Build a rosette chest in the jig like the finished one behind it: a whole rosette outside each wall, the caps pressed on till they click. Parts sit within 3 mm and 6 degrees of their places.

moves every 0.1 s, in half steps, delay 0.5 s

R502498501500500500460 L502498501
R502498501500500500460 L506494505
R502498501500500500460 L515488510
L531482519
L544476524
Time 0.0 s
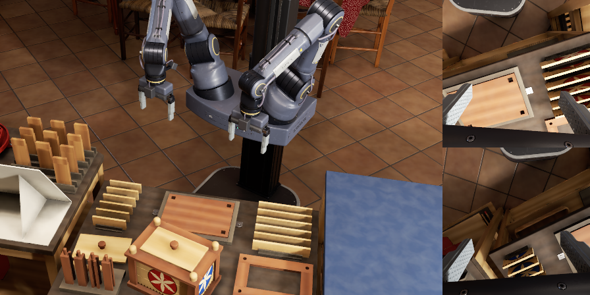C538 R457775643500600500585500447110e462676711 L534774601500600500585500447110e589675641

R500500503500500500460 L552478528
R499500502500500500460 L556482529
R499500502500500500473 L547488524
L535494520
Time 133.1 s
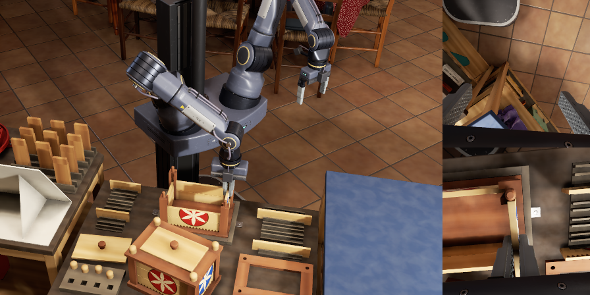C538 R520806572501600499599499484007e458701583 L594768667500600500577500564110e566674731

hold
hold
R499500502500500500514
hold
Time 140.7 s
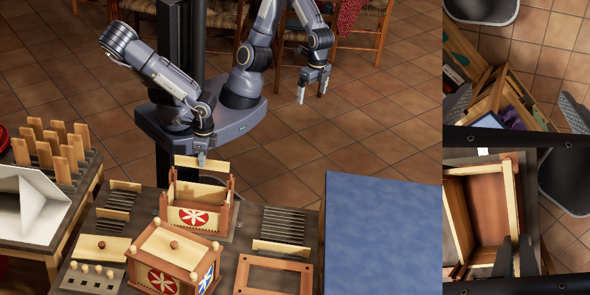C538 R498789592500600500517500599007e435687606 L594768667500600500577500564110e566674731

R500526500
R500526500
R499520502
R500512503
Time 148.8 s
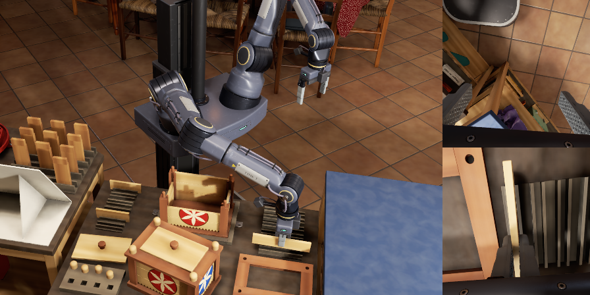C538 R562818540500600500522500598007e492738570 L594768667500600500577500564110e566674731

R430460521503590500500e436446516
R427462522500592500500e440444522
R426466523500592500500
R426466523500594500500
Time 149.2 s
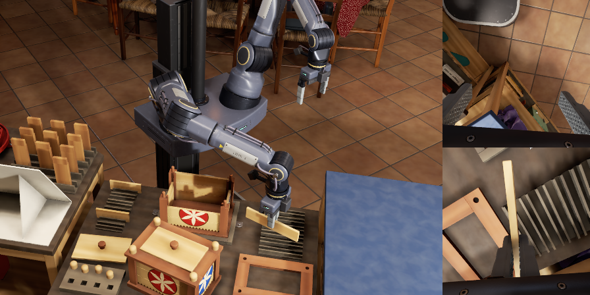C538 R550803543500600499567501574007e479723571 L594768667500600500577500564110e566674731

R427466522502594501500
R430466521502592501500e456446544
R430468524500590500500e456448547
R429468523500592500500e458448554
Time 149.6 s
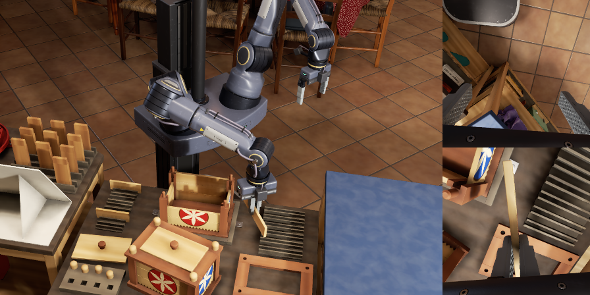C538 R535795548500600499598500518007e466711576 L594768667500600500577500564110e566674731

R429466523500592500500e463448557
R426470523500594500500
R429476523500590500500
R430486521500590500500
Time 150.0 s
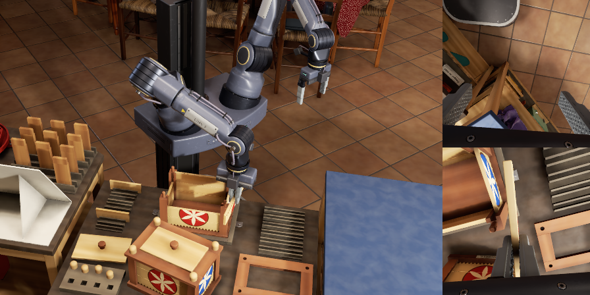C538 R520788552500600500588500452007e456698585 L594768667500600500577500564110e566674731

R433496521500586500500
R444516517500570500500
R463532512500548500500
R481538505500526500500
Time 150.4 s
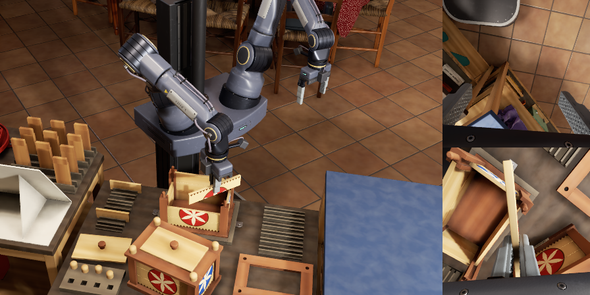C538 R505782557500600500538500408007e449687598 L594768667500600500577500564110e566674731

R492532504e496512482
R498518503e495510486
R499504502500500500500
hold
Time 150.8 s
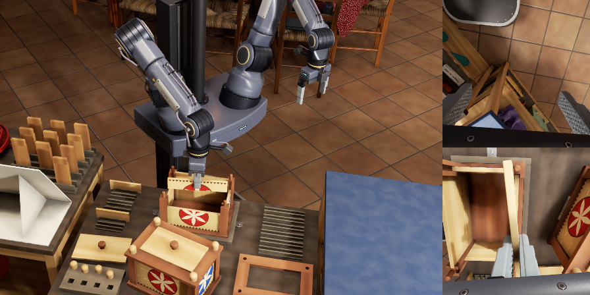C538 R494785560500600500488500401007e447683606 L594768667500600500577500564110e566674731

hold
R500508503
R500520503
R499526502
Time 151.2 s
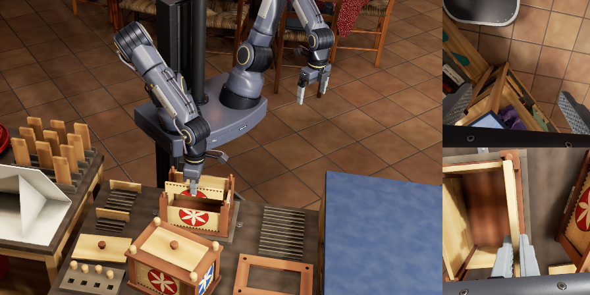C538 R493790560500600500484500401007e446685603 L594768667500600500577500564110e566674731

R500526500
R500520500
R500512503
hold
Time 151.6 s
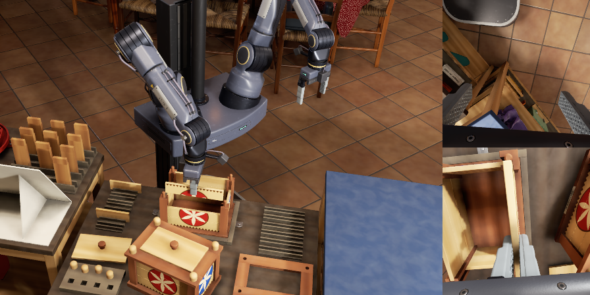C538 R493792561500600500484500401007e446685602 L594768667500600500577500564110e566674731

R499500502
hold
hold
R499512502
